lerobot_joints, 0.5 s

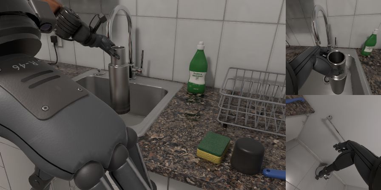R joints -36 49 -6 99 -78 30 96, 523 79 262, 0 0 -100, 100 0 0, 81, tips 13 -10 103, 18 89 104, 3 90 105, -11 90 102. L joints -53 -51 -113 119 19 -52 -2, 185 692 204, 61 36 -70, 49 -87 -2, 48, tips 12 -9 105, 17 -69 105, 2 -70 105, -11 -65 102. Torso joints 338. Camera 602 -11 405, -37 83 -41, 91 41 1
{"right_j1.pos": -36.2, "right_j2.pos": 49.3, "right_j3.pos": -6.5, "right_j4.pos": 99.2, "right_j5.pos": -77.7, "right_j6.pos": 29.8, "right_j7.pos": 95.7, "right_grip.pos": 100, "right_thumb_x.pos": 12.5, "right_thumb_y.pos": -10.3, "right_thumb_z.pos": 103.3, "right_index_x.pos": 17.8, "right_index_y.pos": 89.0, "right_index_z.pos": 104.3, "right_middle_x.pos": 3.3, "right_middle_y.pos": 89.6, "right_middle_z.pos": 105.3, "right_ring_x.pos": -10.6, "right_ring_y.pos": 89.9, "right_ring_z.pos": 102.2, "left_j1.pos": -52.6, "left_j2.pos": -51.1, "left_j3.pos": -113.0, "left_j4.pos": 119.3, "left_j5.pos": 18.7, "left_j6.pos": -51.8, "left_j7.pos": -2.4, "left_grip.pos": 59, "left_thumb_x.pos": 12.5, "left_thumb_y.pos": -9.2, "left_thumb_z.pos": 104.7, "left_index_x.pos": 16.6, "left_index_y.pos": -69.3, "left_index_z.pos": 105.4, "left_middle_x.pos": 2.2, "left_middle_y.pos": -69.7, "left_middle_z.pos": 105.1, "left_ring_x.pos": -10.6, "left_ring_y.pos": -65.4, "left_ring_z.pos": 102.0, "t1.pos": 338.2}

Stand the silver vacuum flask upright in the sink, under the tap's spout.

{"right_j1.pos": -36.2, "right_j2.pos": 49.3, "right_j3.pos": -6.5, "right_j4.pos": 99.2, "right_j5.pos": -77.7, "right_j6.pos": 29.7, "right_j7.pos": 95.7, "right_grip.pos": 100, "right_thumb_x.pos": 12.5, "right_thumb_y.pos": -10.3, "right_thumb_z.pos": 103.3, "right_index_x.pos": 17.8, "right_index_y.pos": 89.0, "right_index_z.pos": 104.3, "right_middle_x.pos": 3.3, "right_middle_y.pos": 89.6, "right_middle_z.pos": 105.3, "right_ring_x.pos": -10.6, "right_ring_y.pos": 89.9, "right_ring_z.pos": 102.2, "left_j1.pos": -52.0, "left_j2.pos": -65.4, "left_j3.pos": -120.5, "left_j4.pos": 108.9, "left_j5.pos": 5.5, "left_j6.pos": -51.3, "left_j7.pos": -0.8, "left_grip.pos": 41, "left_thumb_x.pos": 15.5, "left_thumb_y.pos": -54.2, "left_thumb_z.pos": 87.8, "left_index_x.pos": 16.6, "left_index_y.pos": -41.7, "left_index_z.pos": 98.5, "left_middle_x.pos": 3.3, "left_middle_y.pos": -53.7, "left_middle_z.pos": 101.4, "left_ring_x.pos": -9.8, "left_ring_y.pos": -59.1, "left_ring_z.pos": 101.0, "t1.pos": 338.2}
